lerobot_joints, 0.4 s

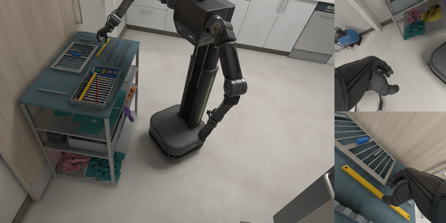R joints 82 83 -116 103 35 -51 95, 445 -500 903, 0 0 -100, 72 -70 0, 26, tips 13 20 105, 20 59 105, 5 58 105, -8 34 55, -18 32 50. L joints 21 56 -118 76 -48 -34 150, 141 380 596, -26 0 -97, -97 0 26, 30, tips 13 -18 105, 18 -61 105, 3 -60 105, -10 -61 102, -23 -62 92. Torso joints 803. Base. Camera 1007 961 1807, -46 -53 -72, -82 56 11
{"right_j1.pos": 81.9, "right_j2.pos": 83.0, "right_j3.pos": -115.9, "right_j4.pos": 103.3, "right_j5.pos": 34.6, "right_j6.pos": -51.2, "right_j7.pos": 95.1, "right_grip.pos": 32, "right_thumb_x.pos": 13.0, "right_thumb_y.pos": 20.3, "right_thumb_z.pos": 104.7, "right_index_x.pos": 19.7, "right_index_y.pos": 58.5, "right_index_z.pos": 105.3, "right_middle_x.pos": 5.1, "right_middle_y.pos": 58.5, "right_middle_z.pos": 105.1, "right_ring_x.pos": -8.4, "right_ring_y.pos": 33.9, "right_ring_z.pos": 54.9, "right_little_x.pos": -17.8, "right_little_y.pos": 32.4, "right_little_z.pos": 50.0, "left_j1.pos": 20.5, "left_j2.pos": 55.7, "left_j3.pos": -118.5, "left_j4.pos": 76.4, "left_j5.pos": -47.8, "left_j6.pos": -34.5, "left_j7.pos": 149.5, "left_grip.pos": 37, "left_thumb_x.pos": 12.6, "left_thumb_y.pos": -17.9, "left_thumb_z.pos": 104.6, "left_index_x.pos": 17.7, "left_index_y.pos": -60.8, "left_index_z.pos": 105.1, "left_middle_x.pos": 3.4, "left_middle_y.pos": -60.3, "left_middle_z.pos": 105.3, "left_ring_x.pos": -10.4, "left_ring_y.pos": -61.3, "left_ring_z.pos": 102.3, "left_little_x.pos": -23.2, "left_little_y.pos": -62.4, "left_little_z.pos": 91.9, "t1.pos": 803.2, "forward.pos": 0.0, "left.pos": 0.0, "turn_left.pos": 0.0}

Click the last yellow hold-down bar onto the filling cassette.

{"right_j1.pos": 80.4, "right_j2.pos": 81.8, "right_j3.pos": -116.3, "right_j4.pos": 101.8, "right_j5.pos": 33.1, "right_j6.pos": -49.9, "right_j7.pos": 97.3, "right_grip.pos": 32, "right_thumb_x.pos": 12.9, "right_thumb_y.pos": 20.4, "right_thumb_z.pos": 104.7, "right_index_x.pos": 20.4, "right_index_y.pos": 58.3, "right_index_z.pos": 105.3, "right_middle_x.pos": 5.0, "right_middle_y.pos": 58.3, "right_middle_z.pos": 105.2, "right_ring_x.pos": -8.5, "right_ring_y.pos": 33.8, "right_ring_z.pos": 54.9, "right_little_x.pos": -17.2, "right_little_y.pos": 32.5, "right_little_z.pos": 49.5, "left_j1.pos": 20.5, "left_j2.pos": 55.7, "left_j3.pos": -118.5, "left_j4.pos": 76.4, "left_j5.pos": -47.9, "left_j6.pos": -34.5, "left_j7.pos": 149.6, "left_grip.pos": 37, "left_thumb_x.pos": 12.6, "left_thumb_y.pos": -17.6, "left_thumb_z.pos": 104.1, "left_index_x.pos": 17.6, "left_index_y.pos": -60.1, "left_index_z.pos": 105.2, "left_middle_x.pos": 3.4, "left_middle_y.pos": -60.2, "left_middle_z.pos": 105.3, "left_ring_x.pos": -10.4, "left_ring_y.pos": -61.2, "left_ring_z.pos": 102.3, "left_little_x.pos": -23.2, "left_little_y.pos": -62.3, "left_little_z.pos": 91.9, "t1.pos": 803.2, "forward.pos": 0.1, "left.pos": 0.1, "turn_left.pos": 0.0}
